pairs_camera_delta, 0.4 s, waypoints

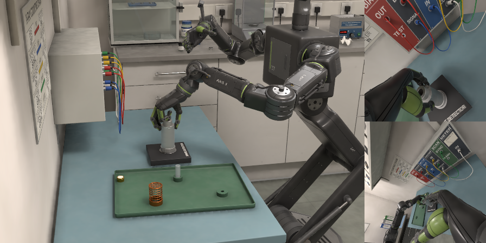R 73 -336 1930, 30 40 -87, -92 36 -16, 96, tips 15 -12 123, 21 106 124, 4 106 125, -13 107 122, -28 104 102. L -52 15 1653, 0 94 35, 100 -2 5, 38, tips 16 -19 124, 25 -70 125, 6 -73 125, -9 -40 62, -21 -39 57. Base. Camera 1519, 0 -93 -36

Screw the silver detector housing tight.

R: position x=+0 y=+0 z=+0 rotation rx=+0.0 ry=+0.0 rz=+0.1 | L: position x=+2 y=+0 z=-1 rotation rx=+0.2 ry=+39.7 rz=+15.1 grip=-15 thumb thumb_x=+1 thumb_y=-31 thumb_z=-9 index index_x=-3 index_y=+18 index_z=-5 middle middle_x=+0 middle_y=+17 middle_z=-6 ring ring_x=+0 ring_y=+0 ring_z=-4 little little_x=+0 little_y=-1 little_z=-4 | base forward=+0 left=+0 turn_left=+0.0
